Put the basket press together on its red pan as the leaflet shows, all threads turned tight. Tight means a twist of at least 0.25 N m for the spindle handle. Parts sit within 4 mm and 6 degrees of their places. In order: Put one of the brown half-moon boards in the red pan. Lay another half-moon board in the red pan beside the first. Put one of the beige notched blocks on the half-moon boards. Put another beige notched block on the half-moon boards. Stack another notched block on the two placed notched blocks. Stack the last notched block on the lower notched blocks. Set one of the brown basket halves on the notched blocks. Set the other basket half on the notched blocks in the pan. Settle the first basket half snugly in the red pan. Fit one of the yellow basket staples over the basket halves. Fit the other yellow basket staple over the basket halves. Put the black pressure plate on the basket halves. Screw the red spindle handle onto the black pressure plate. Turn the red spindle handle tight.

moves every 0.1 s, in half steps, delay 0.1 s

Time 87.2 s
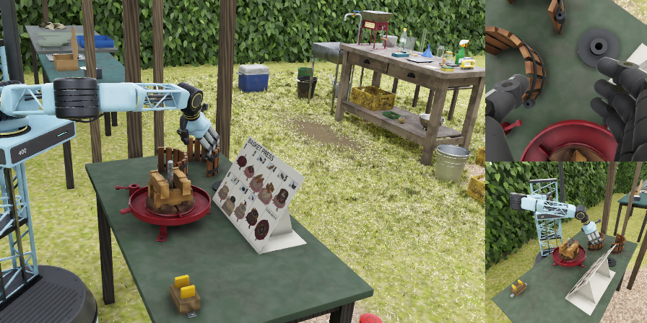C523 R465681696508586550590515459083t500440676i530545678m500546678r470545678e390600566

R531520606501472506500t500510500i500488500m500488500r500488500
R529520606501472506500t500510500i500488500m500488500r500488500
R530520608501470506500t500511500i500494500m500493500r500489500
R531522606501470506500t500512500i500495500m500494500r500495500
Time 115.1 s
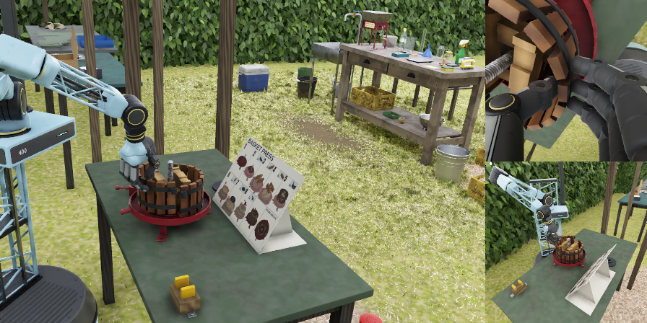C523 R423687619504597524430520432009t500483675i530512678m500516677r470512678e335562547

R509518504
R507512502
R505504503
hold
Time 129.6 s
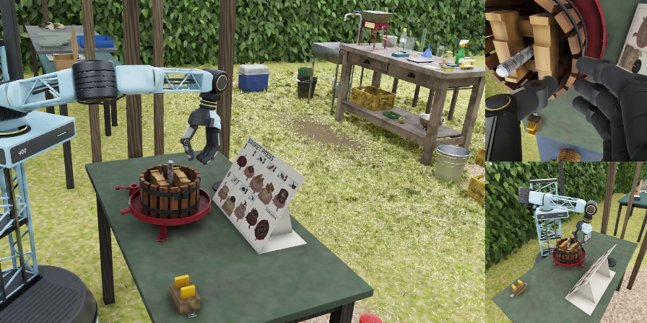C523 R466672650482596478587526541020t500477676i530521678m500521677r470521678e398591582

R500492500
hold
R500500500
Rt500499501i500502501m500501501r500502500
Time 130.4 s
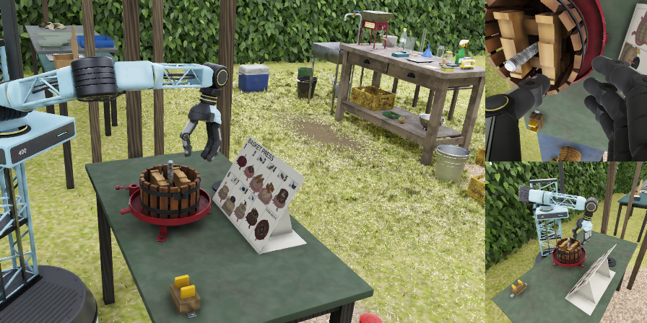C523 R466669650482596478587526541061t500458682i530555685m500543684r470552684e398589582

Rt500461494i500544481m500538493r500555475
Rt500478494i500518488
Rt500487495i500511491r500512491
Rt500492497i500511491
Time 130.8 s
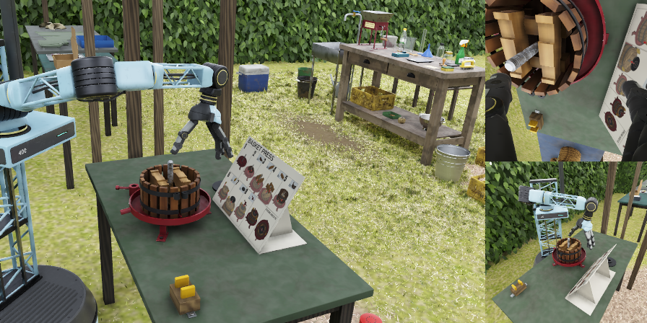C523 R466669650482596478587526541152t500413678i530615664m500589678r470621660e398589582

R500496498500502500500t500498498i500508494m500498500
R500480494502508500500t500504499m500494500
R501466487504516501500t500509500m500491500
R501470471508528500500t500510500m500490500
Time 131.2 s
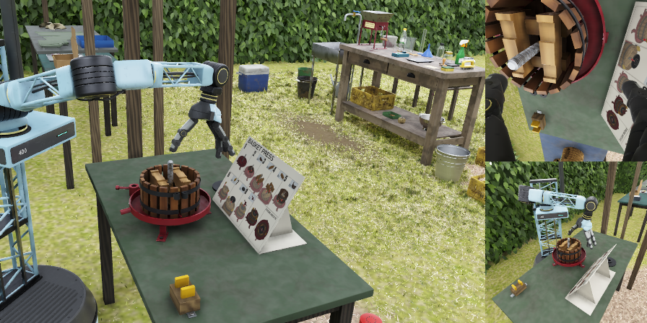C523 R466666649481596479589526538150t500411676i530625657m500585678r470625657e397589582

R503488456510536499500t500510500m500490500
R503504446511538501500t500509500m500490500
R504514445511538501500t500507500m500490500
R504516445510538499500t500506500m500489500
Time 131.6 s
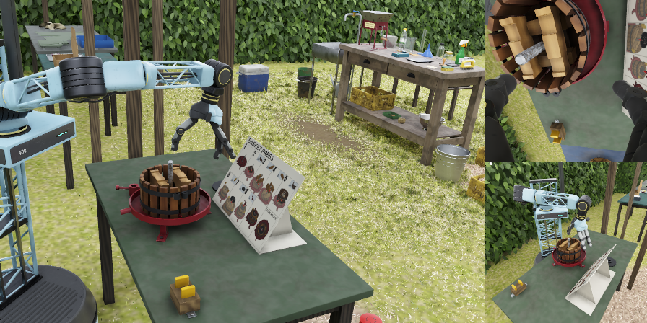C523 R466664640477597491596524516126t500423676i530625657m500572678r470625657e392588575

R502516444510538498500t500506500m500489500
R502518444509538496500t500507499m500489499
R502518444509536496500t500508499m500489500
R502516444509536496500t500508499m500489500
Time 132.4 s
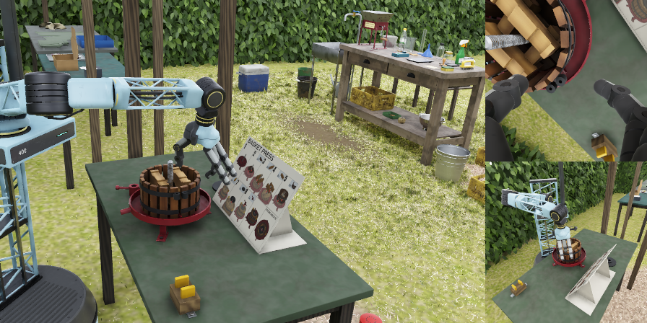C523 R468672617485598516592519465083t500439676i530625657m500546678r470625657e376595554

R502516444506538492500t500509500m500495500
R502516444508536492500t500509500m500497500
R500516444508536492500t500510500
R500518444506538490500t500511500
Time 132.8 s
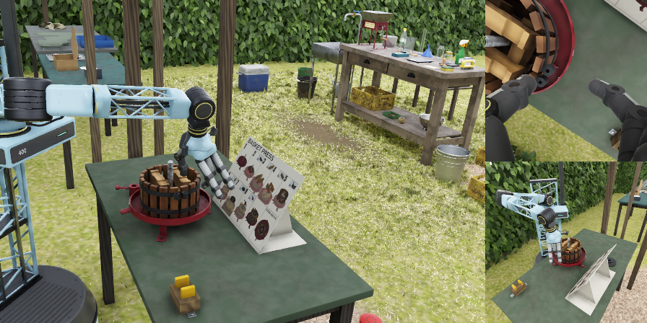C523 R468676605496597524579518442067t500450676i530625657m500540678r470625657e365597546

R500518444506538490500t500506499i500498501m500489498r500497502
R501518446506538490500t500501500i500499500m500499500r500499500
R502518444504538491500t500502500i500501499r500501499
R500516444503538489500t500502500m500505501
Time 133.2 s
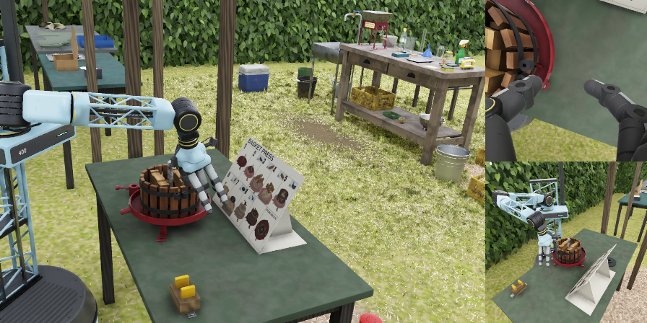C523 R469680593510596526561515422055t500457676i530623658m500535678r470623658e354598538

R501516446503538489500
R501518446501538489500
R501518446501536489500
R501518446501536489500t500501500
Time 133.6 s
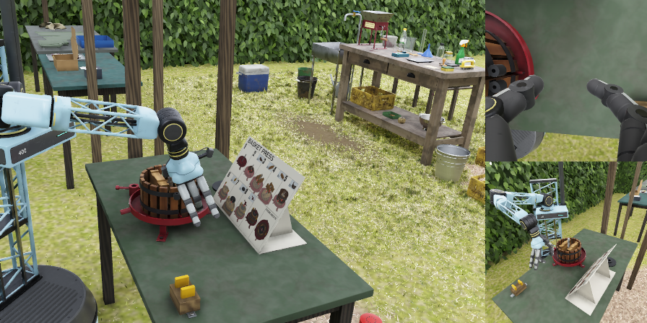C523 R470684582524594523538513408057t500458676i530625656m500538678r470625656e344598534

R501518446499538488500
R501518448499538488500
R499516449499538488500
R501518446498538490500
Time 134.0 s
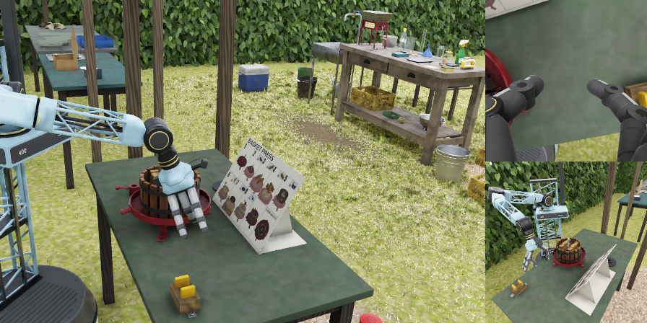C523 R470688570537592515512511401056t500459676i530625656m500538678r470625656e336595532

R501518448496538491500
R503518448495538489500e491478504
R503518448495538489500e495478505
R503518448496536491500
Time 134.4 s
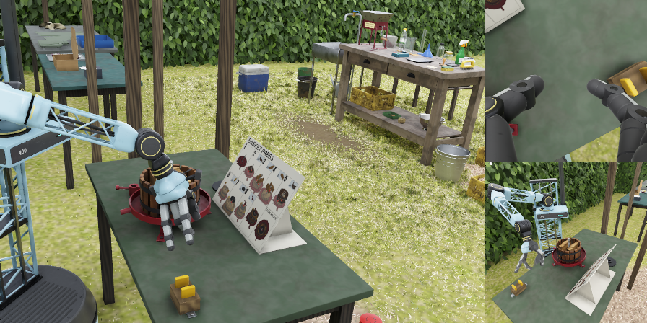C523 R471692558546589500485508402056t500459676i530625656m500538678r470625656e333590532

R504518450494536491500
R501520448494538491500
R503518448494540491500
R505518449492538492500
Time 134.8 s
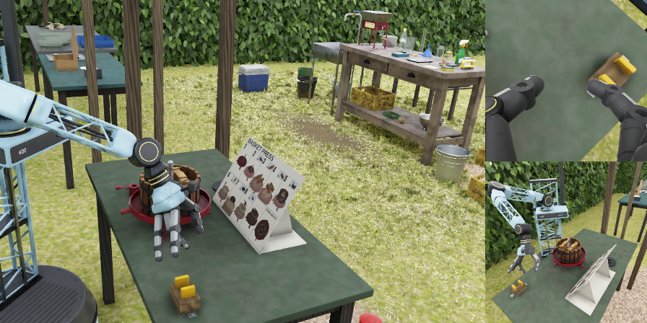C523 R471696546549586484459506409056t500459676i530625656m500538678r470625656e334586534

R505520449490538494500e521514503
R503520448490538494500e525526500
R504520445490540494500
R505518447490540494500
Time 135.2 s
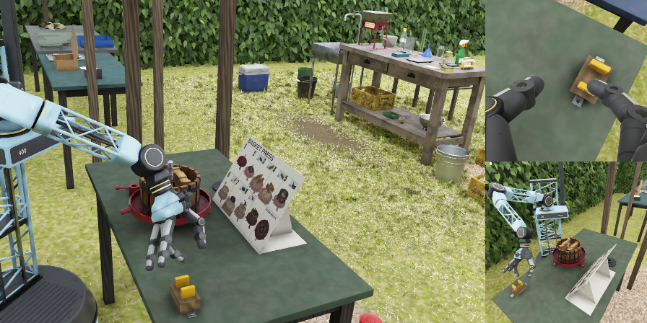C523 R472699534546582465436504423056t500459676i530625656m500538678r470625656e339589535

R505520447490538494500
R505520449489538497500
R505518449489536499500
R507516461491530498500
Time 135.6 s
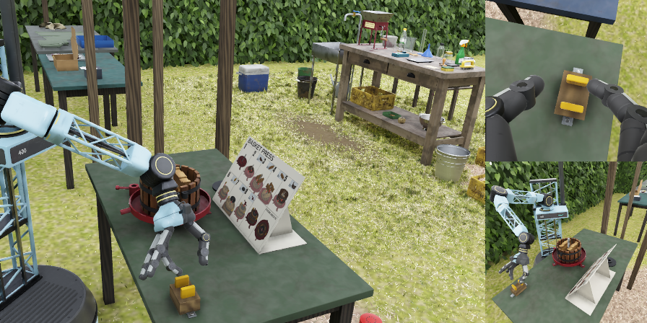C523 R473703523537577448417502444056t500459676i530625656m500538678r470625656e346593536

R502514468492524500500
R501506481494514500500
hold
hold
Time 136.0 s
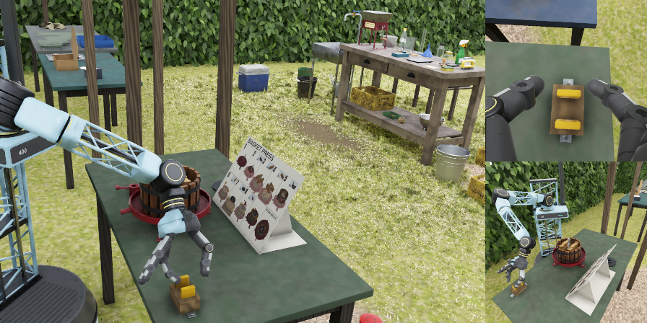C523 R474705517530574440410500456056t500459676i530625656m500538678r470625656e353597538

hold
R495524503e500522494
R490544502500502500500
R492556500
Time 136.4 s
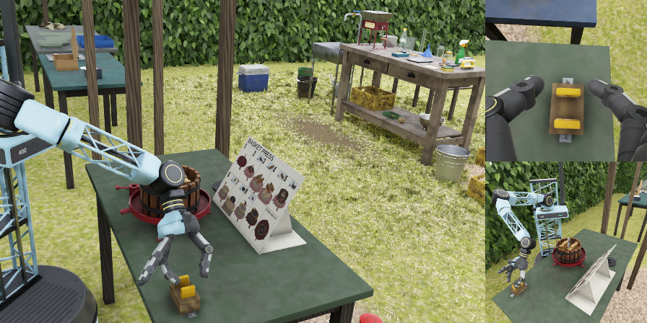C523 R473708517529574440410500456056t500459676i530625656m500538678r470625656e353598538

R496548501
R497536503
R498520500
R500508500
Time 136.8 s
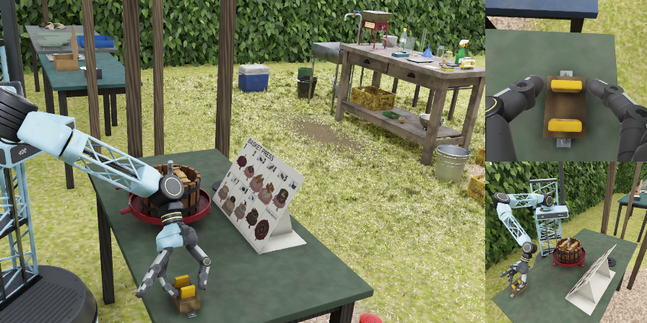C523 R472717517529574439410500457056t500459676i530625656m500538678r470625656e355605537

hold
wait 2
Rt500503500m500496500
Rt500505500m500495500
Rm500495500
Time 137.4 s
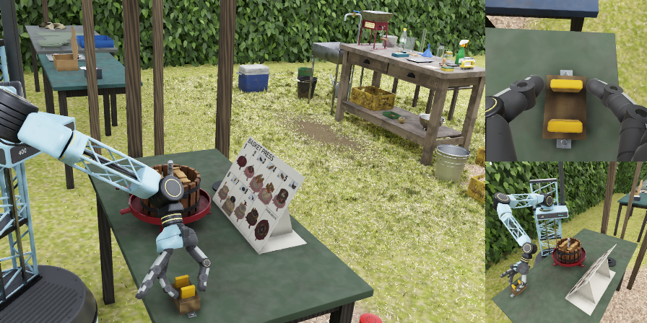C523 R472718517529574439410500457053t500460676i530625656m500537678r470625656e355605537

Rt500505500m500495500
Rt500505500m500495500
Rt500505500m500495500
Rt500505500m500495500
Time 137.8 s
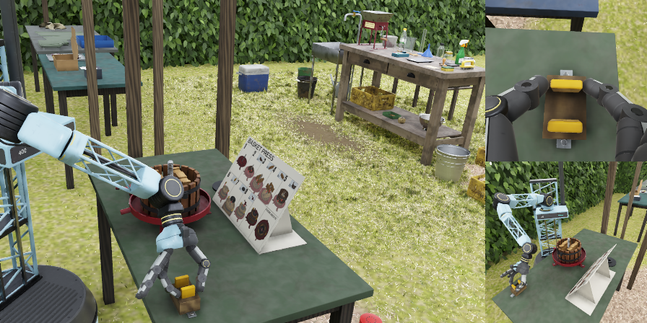C523 R472718517529574439410500457042t500466676i530625656m500531678r470625656e355605537

Rt500505500m500495500
Rt500501500m500499500
Rt500509497i500496503m500485495r500496503
Rt500518494i500493506m500471488r500493506
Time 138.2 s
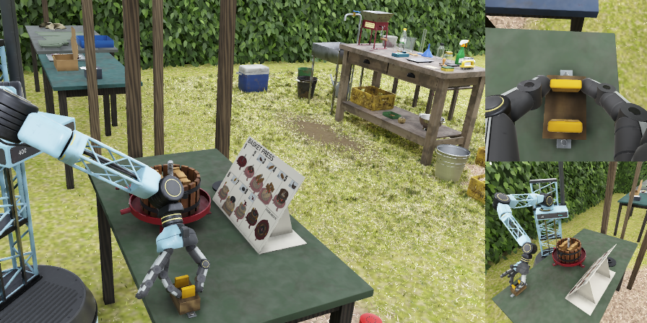C523 R472718517529574439410500457037t500468676i530625656m500529679r470625656e355605537

Rt500525490i500493506m500461482r500493506
R500492500i500492506m500463483r500492506
R500480500t500525491i500492506m500462483r500492506
R499460504i500492506r500492506
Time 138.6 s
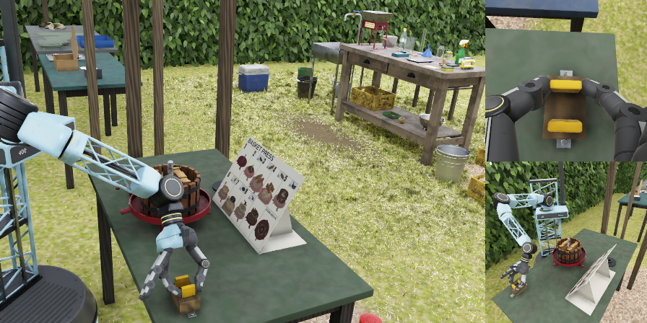C523 R472717517529574439410500457033t500470675i530616664m500527677r470616664e355605537

R496438509i500492505r500492505e486460503
R494424526i500492505r500492505e485452506
R492420548i500492505r500492505e488444511
R489430571i500492505r500492505e496444517
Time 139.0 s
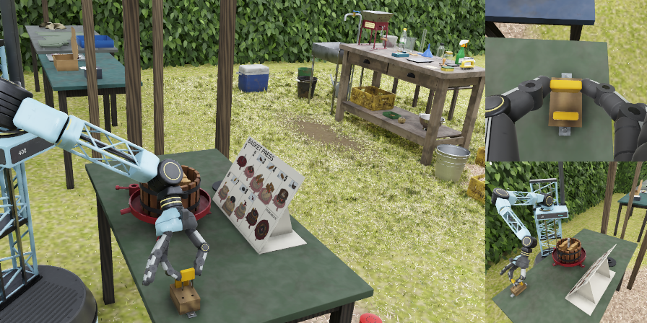C523 R471704521529574439410500457033t500470675i530606670m500527677r470606670e352597538

R485444586i500492504r500492504e505452519
R484460597e512462522
R482468600500502502500i500496502r500496502e516466523
R483472602i500496501r500496502e521470524
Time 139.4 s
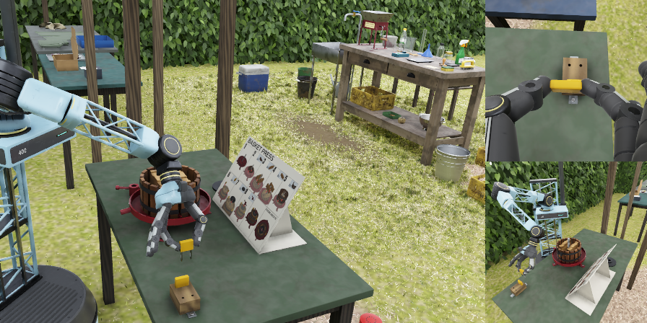C523 R468693539530574439410501457033t500470675i530598675m500527677r470598675e352587541

R483470602e523472525
R481472602
R481472602
R483472602
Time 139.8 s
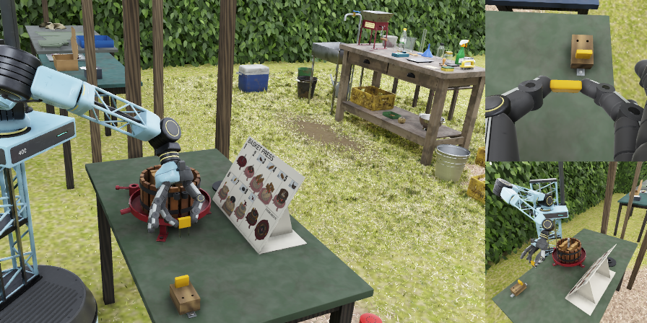C523 R464686561529574439410500457033t500470675i530594676m500527677r470595677e357580547

R483472603e531480531
R483472603e533484531
R481472602e536482534
R483472602500502500500e537480540
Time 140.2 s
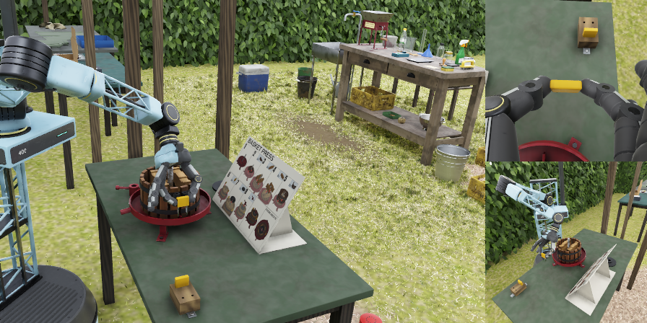C523 R460680582529574439410500457033t500470675i530594676m500527677r470594677e363575554

R483472602e538480542
R483474595e538484542
R485476585e535486539
R489488563
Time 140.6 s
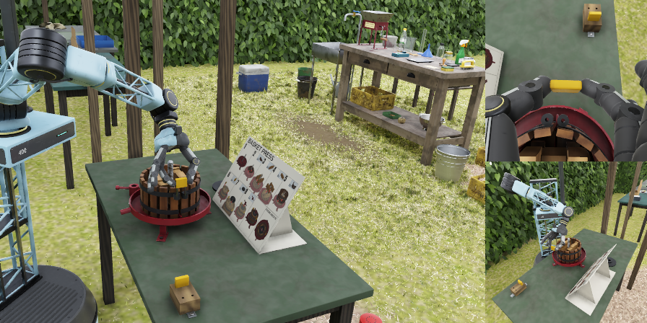C523 R456674603529574439409501458033t500470675i530594676m500527677r470594677e371571562

R494504541
R497512519
R498508509
hold
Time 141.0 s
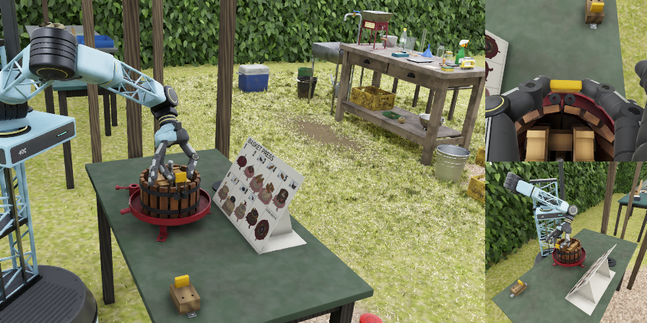C523 R455674610529574439409500458033t500470675i530594676m500527677r470594677e376571567

hold
hold
R500502506
R502506514502500500500
R502514514
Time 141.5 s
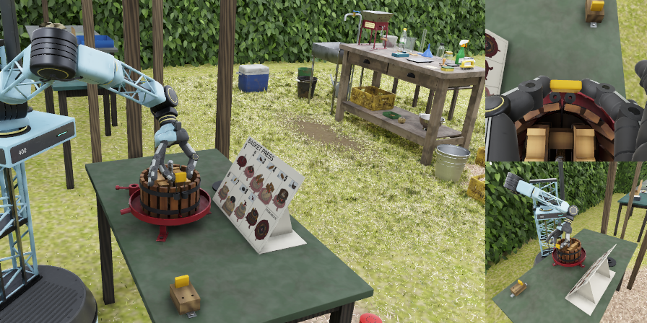C523 R455675611529574439409501458033t500470675i530594676m500527677r470594677e376571568

R500518508
R499514504
R500508502
hold
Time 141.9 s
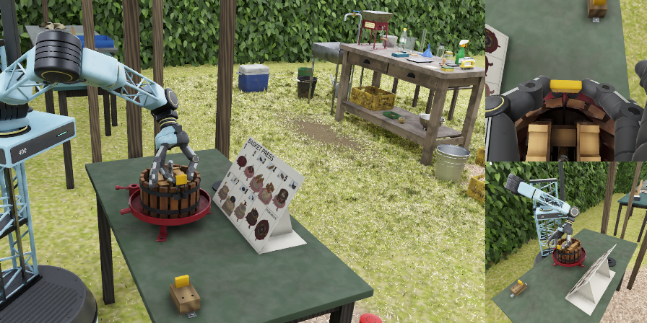C523 R455678613529574439409501458033t500470675i530594676m500527677r470594677e379573568

hold
hold
R500510500
R500522500e510520498
R500532500
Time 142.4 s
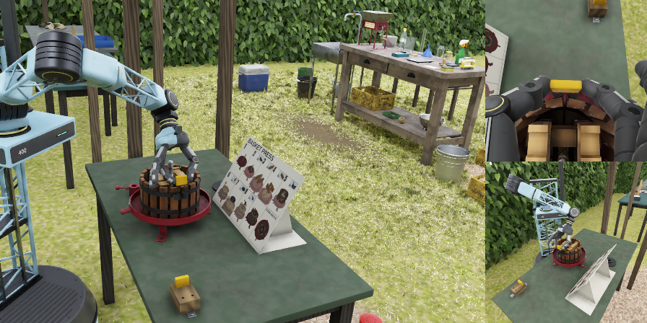C523 R455679613529574439409501458033t500470675i530594676m500527677r470594677e379574568

R500534500
R500524500
R500512500
R500504500
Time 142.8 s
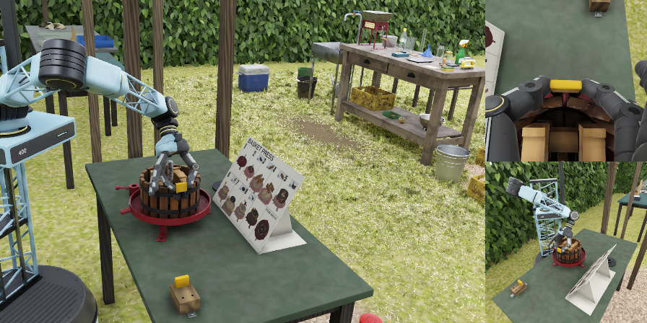C523 R455685613529574439409501458033t500470675i530594676m500527677r470594677e381578568

hold
hold
Rt500518494m500471489
Rt500506498m500490497
Rt500499500m500500501
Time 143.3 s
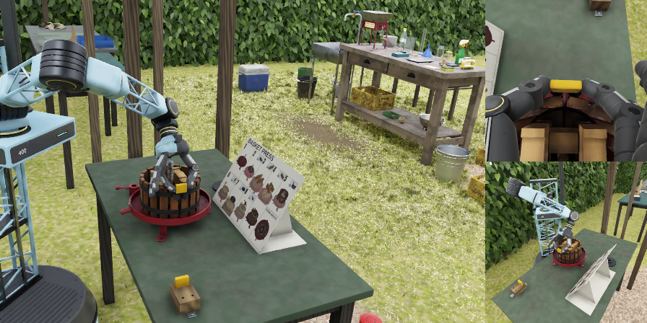C523 R455686613529574439409501458033t500470675i530594676m500527677r470594677e382578568

Rm500501500
Rt500499500
Rm500500499
Rt500497500i500504498m500502499r500504498
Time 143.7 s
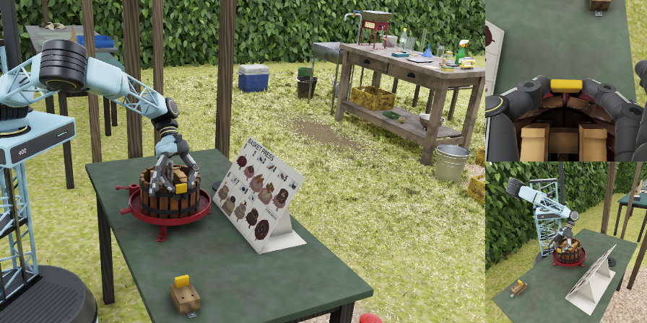C523 R455686613529574439409501458038t500468675i530594676m500530678r470594677e382578568

Rt500492500i500512494m500507499r500511494
Rt500492500i500516491m500508500r500519489
Rt500495501i500521488m500505501r500517490
Rt500499501i500514491r500516489
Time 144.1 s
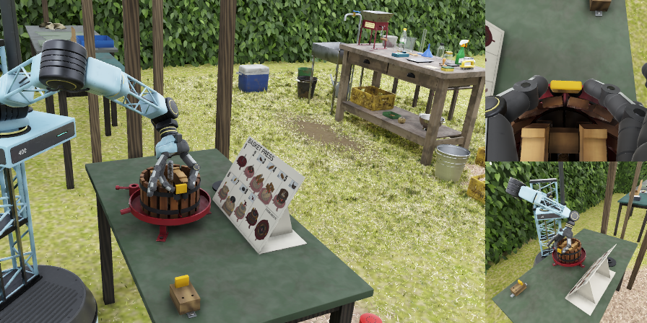C523 R455686613529574439409501458049t500463675i530604671m500535677r470604671e382578568

Ri500511492r500513491
R498498500i500508494r500509493
R498484500r500506495
R501468496i500504497
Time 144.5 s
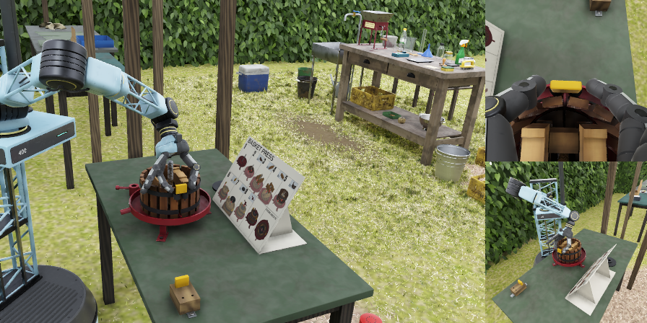C523 R455686613529574439409501458052t500461676i530621660m500537678r470622659e382578568

R504456474498500500500
R505456449e459474477
R509480423498500499500e456490464
R512512404495500497500e460506459
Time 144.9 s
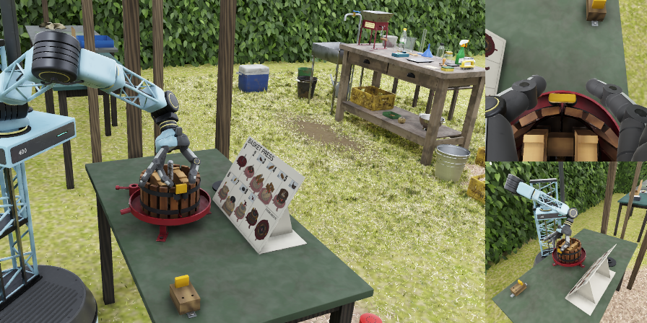C523 R456678608529574439409500458052t500462676i530625657m500537678r470624657e376573566

R515532397495500497500e465516459
R515538397495498497500e467520461
R511540398495498497500e470522462
R511542400495500497500e472526462
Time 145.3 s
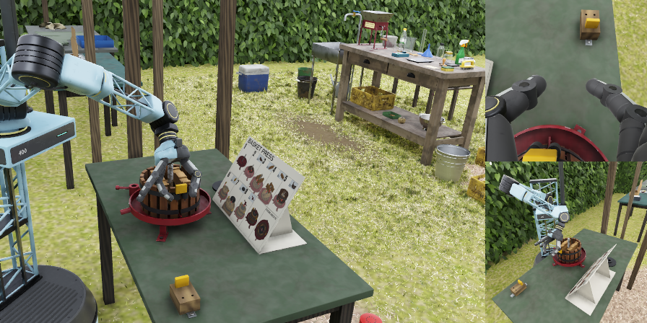C523 R459682587530571437409500458052t500462676i530625657m500537678r470625657e368575558

R513540399495500497500e475528465
R513540398495500497500e475528467
R513540398495500497500e476528469
R513542399495498497500e476530471
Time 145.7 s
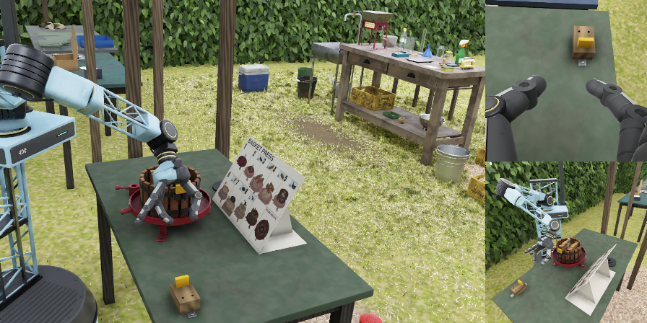C523 R461691565531569434409500458052t500462676i530625657m500537678r470625657e363581550

R513542399495498497500e476530471
R514540401495500497500e480536472
R512536410495500497500e484530477
R509534421e487528481
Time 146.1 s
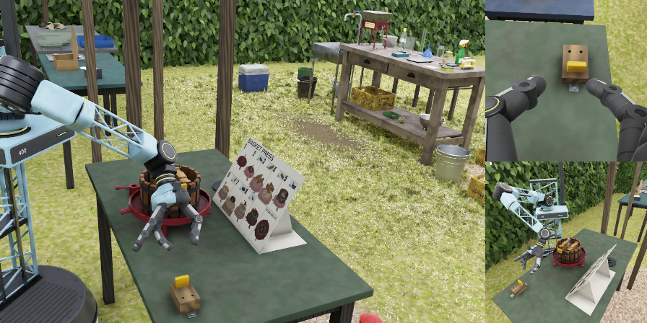C523 R464700544532566432410500457052t500462676i530625657m500537678r470625657e358588544

R509524440497498497500
R507518455
R502510477
hold
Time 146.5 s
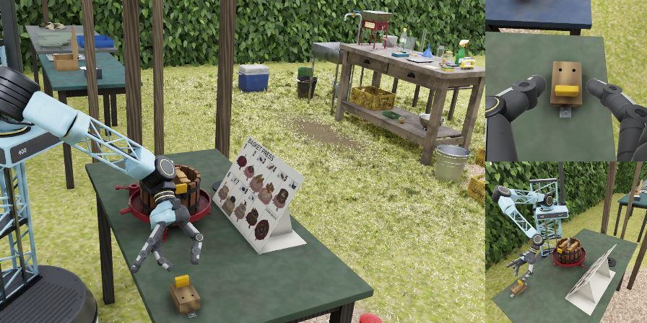C523 R466706530533565431410500457052t500462676i530625657m500537678r470625657e356593541

hold
hold
R502522500t500498500m500501500
R502542500m500502500
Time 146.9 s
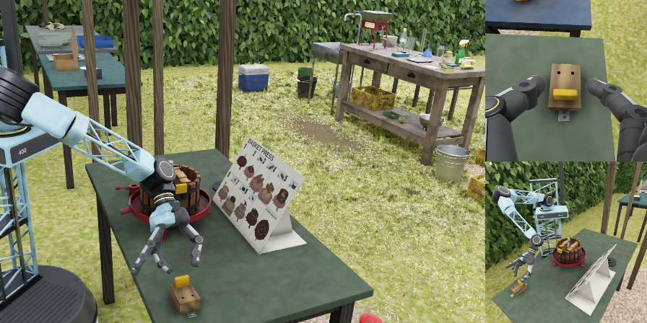C523 R466706529533564431410500457052t500462676i530625657m500537678r470625657e356593541

R502554500
R500548500
R500534500t500499500e507530496
R500520500e501520496
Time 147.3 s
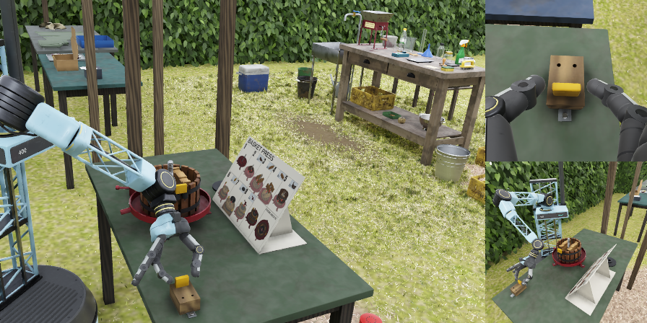C523 R466715529533564431410500457055t500460676i530625657m500538678r470625657e358599540

hold
hold
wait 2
Rt500504500m500496500
Rt500505500m500495500
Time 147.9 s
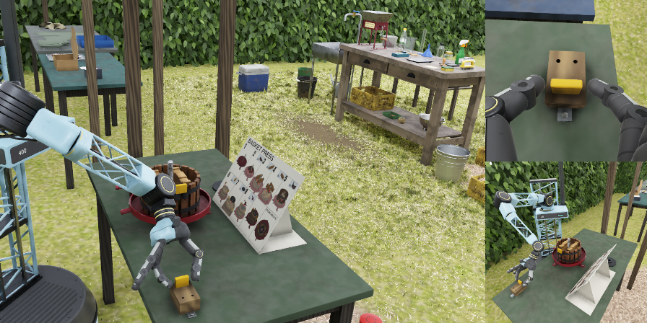C523 R466718529533564431410500457055t500460676i530625657m500538678r470625657e359602540

Rt500505500m500495500
Rt500505500m500495500
Rt500506500m500495500
Rm500495500
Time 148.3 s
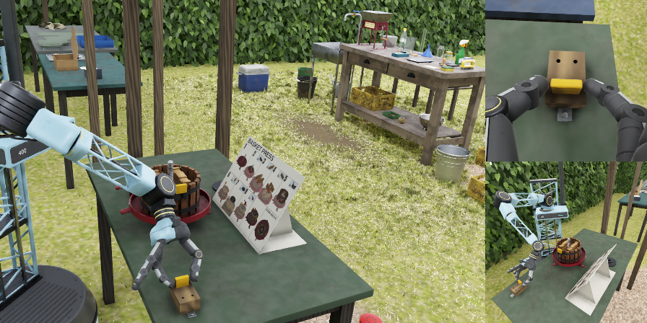C523 R466718529533564431410500457044t500465676i530625657m500532678r470625657e359602540

Rt500506500m500495500
Rt500506500m500495500
Rt500505499m500492498r500499501
Rt500514495i500496503m500477492r500494505
Rt500523491i500493506m500463484r500493506
